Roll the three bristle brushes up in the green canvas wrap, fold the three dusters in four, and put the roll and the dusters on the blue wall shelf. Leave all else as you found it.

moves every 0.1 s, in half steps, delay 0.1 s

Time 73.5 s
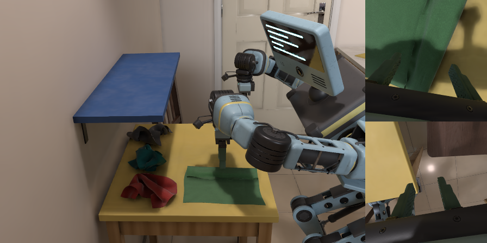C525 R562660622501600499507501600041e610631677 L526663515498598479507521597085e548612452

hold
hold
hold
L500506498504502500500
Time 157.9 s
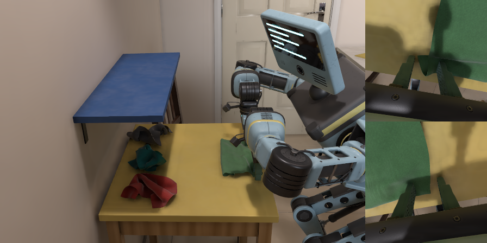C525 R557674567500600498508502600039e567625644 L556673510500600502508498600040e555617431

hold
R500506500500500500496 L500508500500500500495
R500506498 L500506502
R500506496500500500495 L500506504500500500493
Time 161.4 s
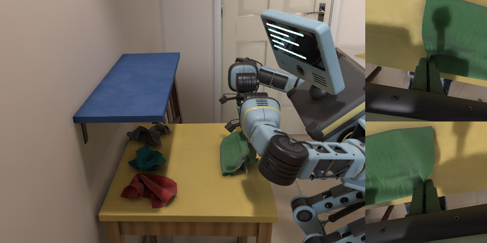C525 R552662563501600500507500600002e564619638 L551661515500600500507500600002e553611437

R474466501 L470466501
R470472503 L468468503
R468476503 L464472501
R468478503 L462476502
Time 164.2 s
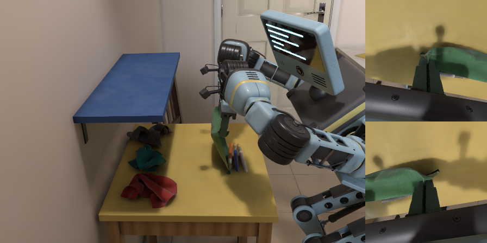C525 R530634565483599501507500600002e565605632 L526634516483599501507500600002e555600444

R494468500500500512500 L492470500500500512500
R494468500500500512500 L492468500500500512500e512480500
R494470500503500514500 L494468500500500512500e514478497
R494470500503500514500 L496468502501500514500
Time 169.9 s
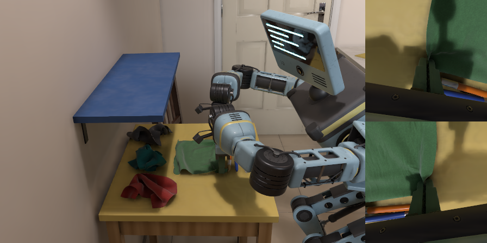C525 R530672565500600500508500600002e561626634 L526672516500600500507500600002e548623442

hold
R500498500 L498498500
R496490500 L496490500
R494478500500500502500 L494478500500500502500
R490464500500498504500 L490464500500500504500
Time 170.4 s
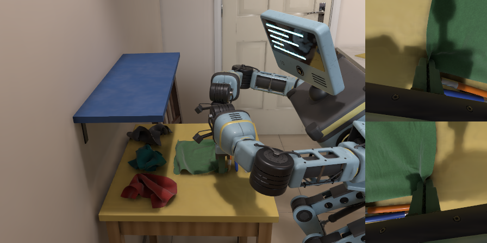C525 R529671565500600500508500600002e561625634 L526671516500600500507500600002e548622442

R488452500500498506500 L488452500500500504500
R490442500500500506500 L490442502500500506500
R492438500500500506500 L492438500500500506500
R494434500500500506500e502484496 L494436500500500506500e508462506
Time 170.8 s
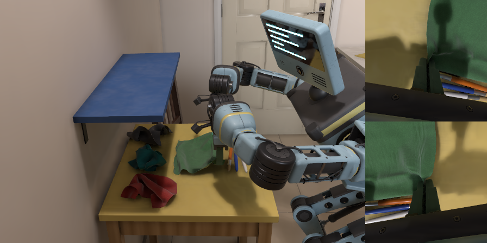C525 R527660565496600500507500600002e561619633 L523660517496600500507500600002e549617444

R498434500500500508500e508458494 L496434500500500508500e510458506
R500434502502500508500 L500432500500500508500
R500432502502500508500 L502432500500500508500
R500436500500500508500 L500434500500500508500
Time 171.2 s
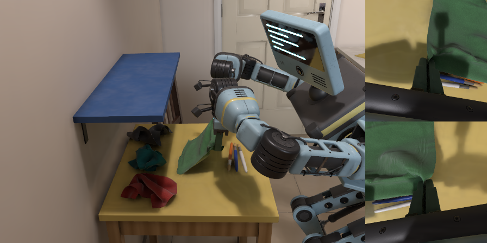C525 R527646565491600501507500600002e563611632 L523646516491600501507500600002e551609445

R502436500500500508500 L502436500500500508500
R516434499500500508500 L516434499500500508500
R530434497500500510500 L530432499500500510500e520460495
R536442497500500510500 L536442499500500510500e520462495
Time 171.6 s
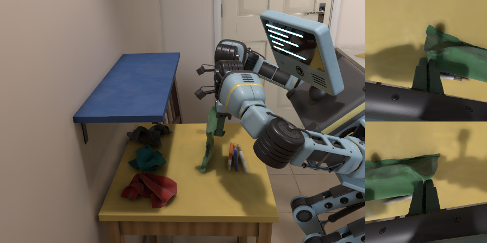C525 R529632565485599501507500600002e565604631 L525632516485599501507500600002e554601445

R534456497500500506500 L534458497500500506500e516474493
R518498499500500496500 L518500497500500496500e502500496
R500538500499500486500 L500538500499500486500e490520500
R484560501499500480500 L484560503499500480500
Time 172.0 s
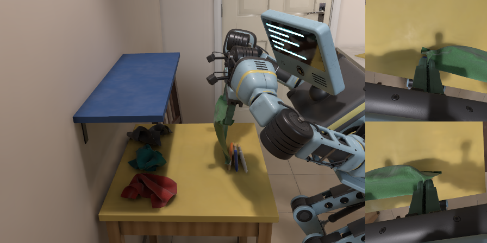C525 R534627564483599501507500600002e566603631 L531627516483599501507500600002e555600444

R476558501499500480500 L476558501497500480500
R466552503499500482500 L466550501497500482500
R456546504497500486500e486524489 L456546504499500486500
R452546504498500492500 L450546504500500492500
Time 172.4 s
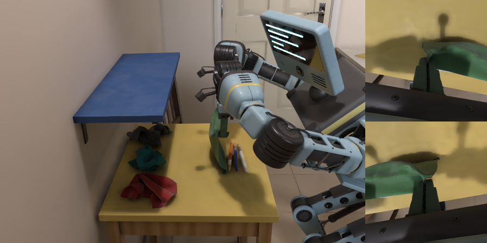C525 R528639565498600500507500600002e562610629 L525638516497600500507500600002e550607448

R452546504 L452546502
R454546504500500500500 L454546504500500500500
R454546504 L454546504
R452546502 L454546502
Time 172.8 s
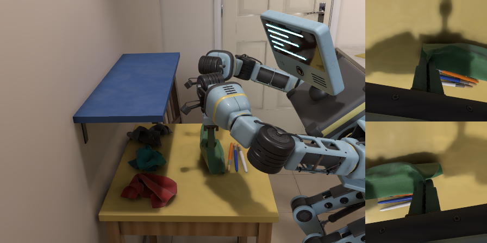C525 R518649566500600500507500600002e559615627 L514649517500600500507500600002e547613451

R454546502 L454546502e491516516
R454546504 L454546504
R454546504 L452544504
R452546504 L452546504
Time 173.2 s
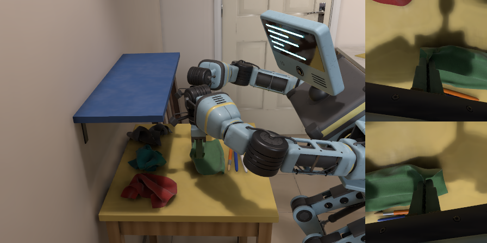C525 R508659566500600500507500600002e557620623 L504658518500600500507500600002e545617455

R452544504 L454544504
R458540502 L458538502
R466532501 L464532501
R474524501 L474524501
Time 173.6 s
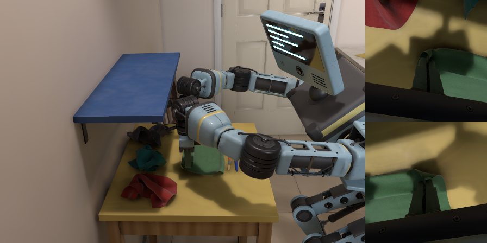C525 R499668567500600500507500600002e555625618 L495667518500600500507500600002e544622460

R482514503 L484514503
R492506500500500500500 L492506500
hold
L500500500
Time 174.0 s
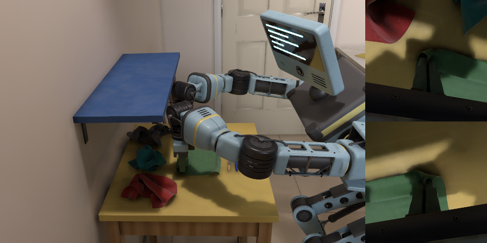C525 R495670567500600500507500600002e554626616 L492670519500600500507500600002e543623461

R500500500
R500500502500502500513 L500500500500500500513
R500500506 L500500494
R500502512500500500525 L499502486500500500527
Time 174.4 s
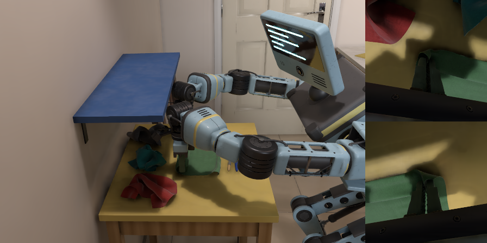C525 R495670568500600500508500600015e554626616 L492670518500600500507500600015e543624461

R501502516 L499502482
R501502516 L499502484
L500502490
R500500504
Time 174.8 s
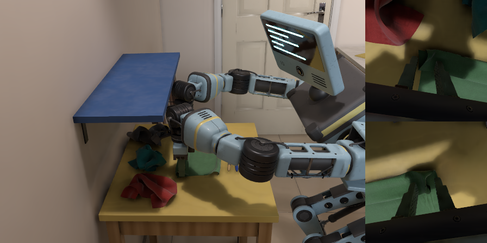C525 R496671571500600500508500600030e555626619 L492671515500600500507500600031e543624458

hold
hold
R506484502500500502500 L504482498500500502500
R512466502500502506500 L510466496500502506500e505476486
R518460499500506506500 L516460491500506506500
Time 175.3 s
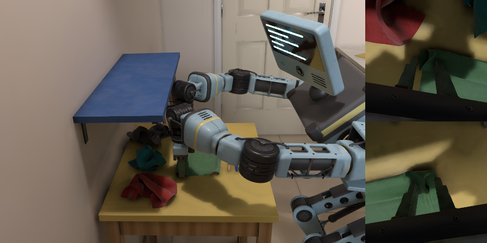C525 R496669571499600500508500600030e556624621 L492668515499600500507500600031e544622457

R524466499500512506500 L520466487500512506500
R528476495500522502500 L521476481500520502500
R530482491500530498497 L521482477498528498500
R531486487500534496500 L521486473498532496500
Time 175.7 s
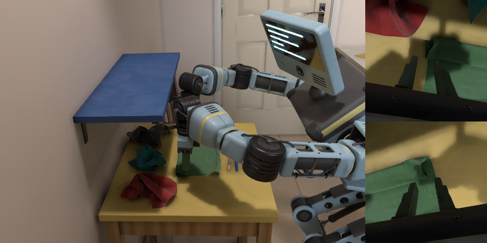C525 R501662570495600500517500599030e557622624 L496662512495600501516500599031e546619452

R531488485500534498500e504484504 L519490469498534498503
R529490481498534498500 L519492465500532498500
R529492477498534498500 L517492465500532496500
R529494475498534496500 L515494465498532496500
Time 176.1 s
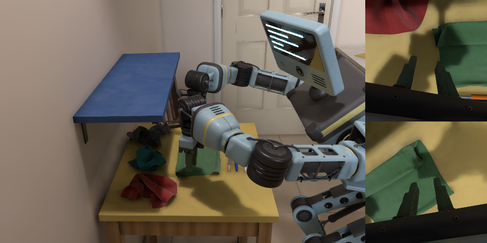C525 R507660567497600501541500591027e558619624 L500660506497600501539501592034e548619445

R531496475498532496497 L517496465498532498500e513494469
R531498475500532496500 L517496465498532498500
R531498475500534498500 L515496465498532498503
R531498475498534498500 L515500469500532496500
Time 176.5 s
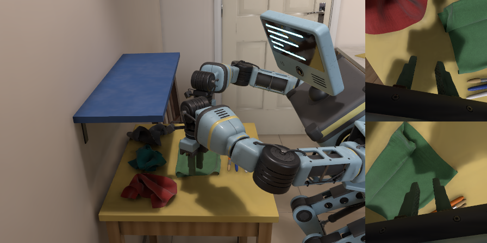C525 R515659561500600501565500576024e557618623 L504659497499600500563501578034e551619437

R531500477498534498500 L515500471500530498500
R531500475500534498500 L517500471498530500500
R531502475500534500500 L517500471498528500500
R533504473500534500500 L515500473500528498500
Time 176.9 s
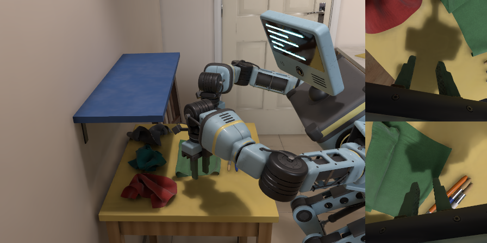C525 R521659556500600500580500560024e557617622 L507658492500600500577500564037e553620432

R533504473500534500500 L515500473500528498500
R533504471500534500500 L515502473500530500500
R533506469500534500500 L515500473500530500503
R535508469498534498500 L513500475500528500500e515500477
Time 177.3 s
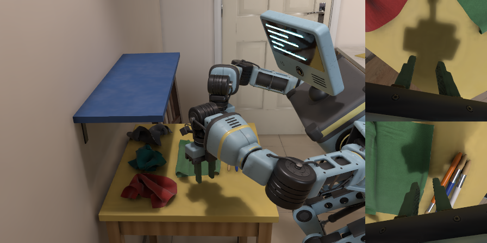C525 R528660550500600500594500535024e557616620 L510659485500600500590500543039e557622425

R533510469498534498500e500488488 L513500475500528500500e515496479
R529510473500530500500e499486484 L513500479500526500500
R525506475500524500500e497494482 L511500482500520500500
R517506481500518500500 L508502488500514498500
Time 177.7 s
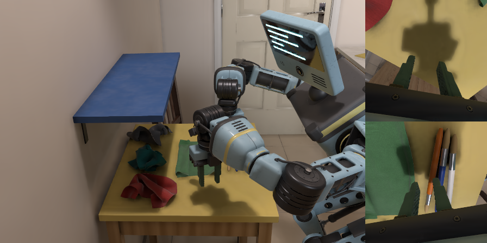C525 R535662543500600500599500513024e556614616 L513659481500600500597500525040e560622421

R512504488500512500500 L504500492500510500500
R506504494500506500500 L502500496498506500500
hold
R500500500
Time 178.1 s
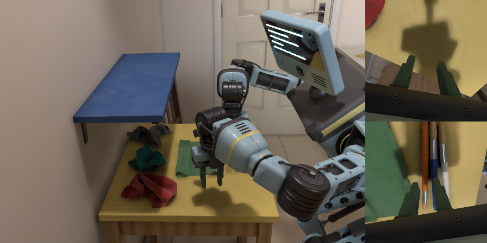C525 R537662541500600500600500505024e556614615 L514659479500600500598500518040e561622420

hold
R500500500500500500497
R498502494
R493504486500502500500
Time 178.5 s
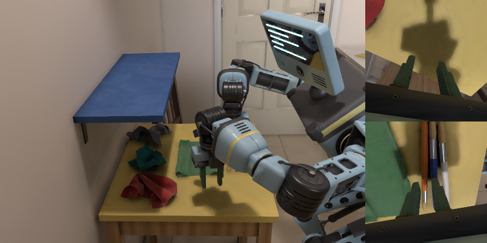C525 R537662541500600500600500505021e556614615 L514659479500600499598500518040e561622420

R491508480
R491512476500502500500
R491518476
R491522478500504500500
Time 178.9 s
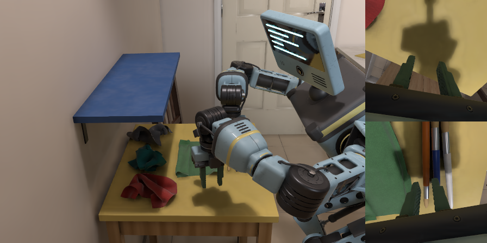C525 R535665536500600500600500503021e555616610 L514659479500600499598500518040e561622420

R491524486
R496526492
R498524496498502500500
R498522500
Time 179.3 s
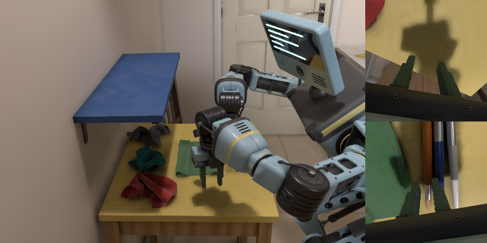C525 R534670534500600500600500502021e554618608 L514659479500600499598500518040e560622420

R496518502500500500500
R498514500
hold
hold
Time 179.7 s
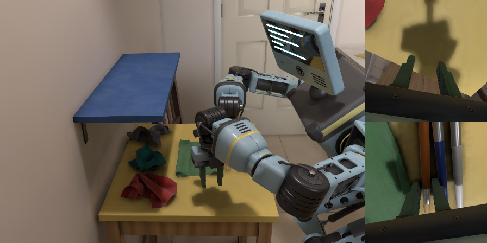C525 R534673534500600500600500501021e554620608 L514659479500600499598500518040e561622420

hold
R498500500500500500497
hold
R500500500500500500497
hold
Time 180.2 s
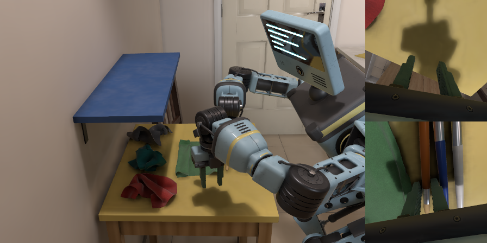C525 R533673534500600500600500501015e554620608 L514659479500600499598500518040e561622420

R500500500500500500497
hold
R500500500500500500497
hold
R500500500500500500497
hold
